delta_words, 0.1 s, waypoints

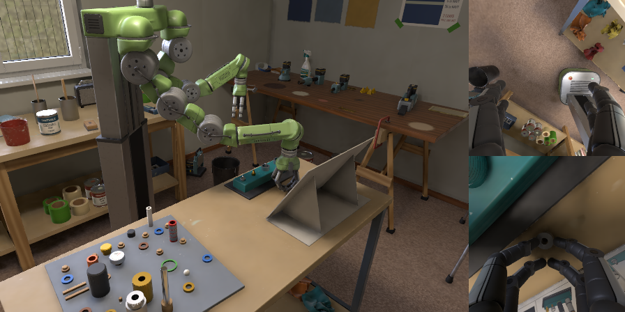R 229 730 1209, 0 100 0, 99 0 11, 20, tips 18 -18 145, 18 18 145, -18 8 143, -18 -9 142. L 41 584 1742, 0 100 0, -17 0 -99, 126, tips 18 74 147, 18 -74 147, -18 -74 147, -18 74 147. Base. Camera 751, 1 44 90, 100 -2 0

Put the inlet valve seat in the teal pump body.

R right 0 tipaway 0 open 15t500490502i500507501m500514503r500487503 L right 1 down 1 away 1 tipaway 0 B500500500
